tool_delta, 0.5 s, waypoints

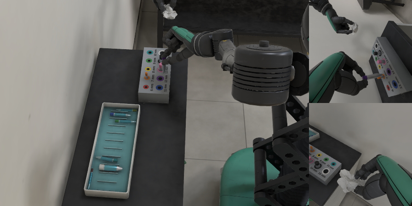R 36 837 1142, 2 93 -37, -100 -2 -10, 8, tips 12 29 125, 25 53 126, 7 51 127, -10 43 56, -22 42 51. L 31 822 895, -72 69 0, 7 7 -99, 1, tips 17 -35 124, 18 -56 126, 6 -45 63, -10 -43 56, -22 -42 50. Base. Camera 960, 0 75 66, 100 0 0

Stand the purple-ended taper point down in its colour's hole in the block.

R499499502500500500492t504519494i497492497m498489494r500500499l500500500 L524494516512503511499t503483494i501517493m500501500r500500500l500500500
